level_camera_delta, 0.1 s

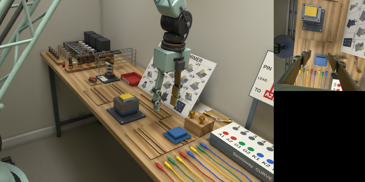R 144 496 888, -1 100 1, 83 0 55, 80. Camera 639, 2 45 89, 100 -5 0

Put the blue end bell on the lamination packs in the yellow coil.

R540529466499500498500
